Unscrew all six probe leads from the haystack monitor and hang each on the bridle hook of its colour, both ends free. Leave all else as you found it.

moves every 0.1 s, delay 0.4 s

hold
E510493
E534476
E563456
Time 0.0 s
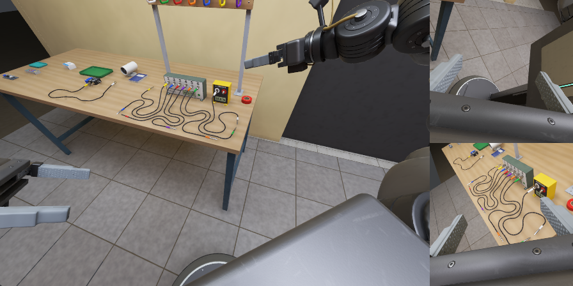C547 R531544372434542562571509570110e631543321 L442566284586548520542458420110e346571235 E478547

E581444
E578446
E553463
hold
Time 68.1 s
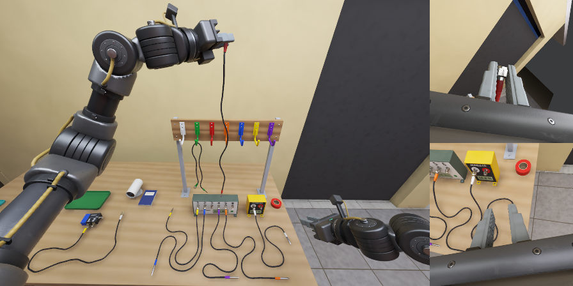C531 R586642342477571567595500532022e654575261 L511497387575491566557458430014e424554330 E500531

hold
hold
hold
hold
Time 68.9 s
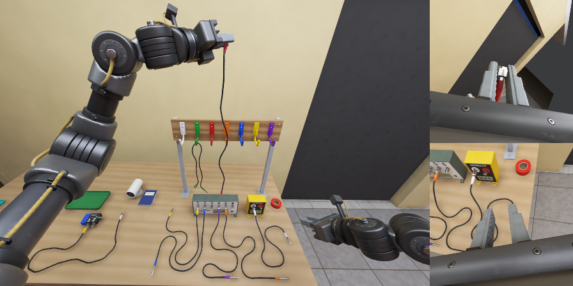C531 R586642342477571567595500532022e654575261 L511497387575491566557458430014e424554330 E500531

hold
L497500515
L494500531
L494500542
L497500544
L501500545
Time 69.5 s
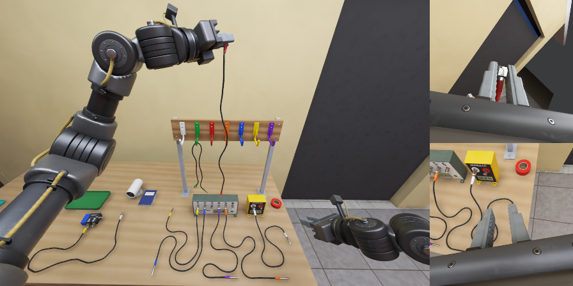C531 R586642342477571567595500532022e654575261 L511497387575491566557458430014e424554330 E500531

L505499543
L506499544
L502499543
L487503540500497500500
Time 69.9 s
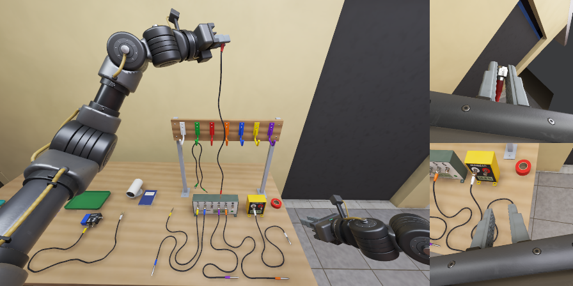C531 R586642342477571567595500532022e654575261 L510497403575491566557458429014e426550329 E500531

L471507535500494501500
L457515527500490501500
L449522518500487501500
L447532511498487500500
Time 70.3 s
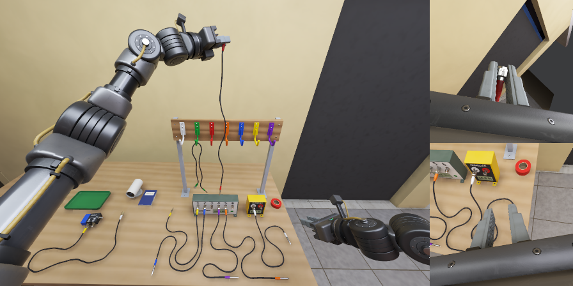C531 R586642342477571567595500532022e654575261 L511497420575491566557458429014e435540328 E500531

L451536507496489498500
L458541505495492497500e469545501
L464545503494494497500e473543498
L470549500493496497500e476541496
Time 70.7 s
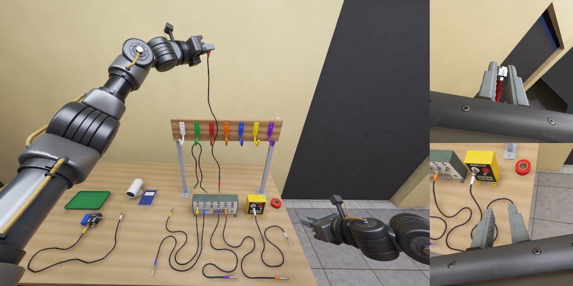C531 R586642342477571567595500532022e654575261 L495504430565492575567459438014e432540329 E500531

L474549498492498497500e479538494
L483532499495499497500e487523496
L492514500e494509498
L500501499499500500500e500500500
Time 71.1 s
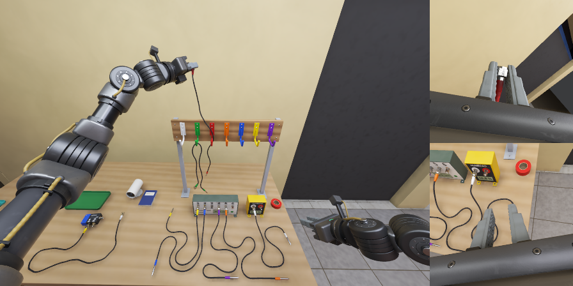C531 R586643342477571567595500532022e654575261 L479521432556496582571452449014e418558329 E500531

Le501500500
hold
hold
hold
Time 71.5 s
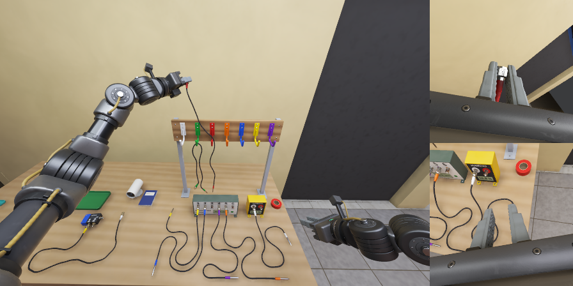C531 R586643342478571567595500532022e654575261 L473532432555499583570447453014e413569327 E500531

hold
hold
hold
hold
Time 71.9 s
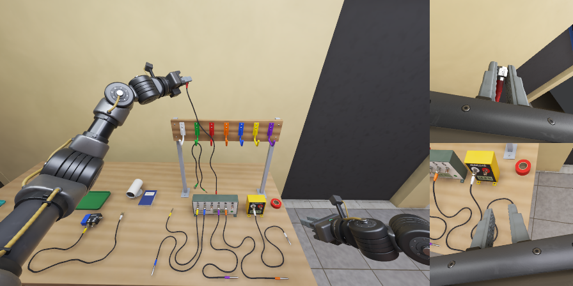C531 R586642342477571567595500532022e654575261 L473531431555500583571447453014e412568328 E500531

hold
hold
hold
hold
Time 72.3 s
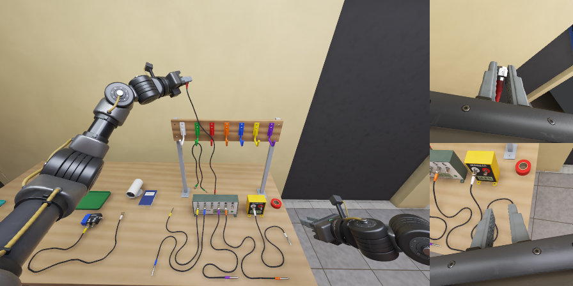C531 R586642342477571567595500532022e654575261 L473531431555500583571447453014e413568328 E500531

L500500497
L498502478499498498500
L496504457498496496500
L494508444497495495500
